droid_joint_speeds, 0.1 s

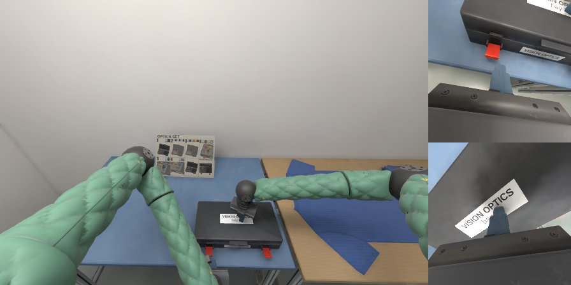R joints 73 42 -106 117 -115 72 -74, 595 -123 96, 0 0 -100, -42 -91 0, 0. L joints 77 8 -143 130 12 -102 -34, 423 11 56, 73 0 -69, 1 -100 0, 0. Torso joints 859. Base. Camera 153 -2 838, 83 2 -55, 2 -100 0

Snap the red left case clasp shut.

[0.00, 0.01, 0.00, 0.00, 0.00, -0.01, -0.01, 1.00, -0.21, 0.31, 0.12, -0.10, -0.25, 0.13, -0.31, 1.00, 0.001, 0.000, 0.000, 0.00]
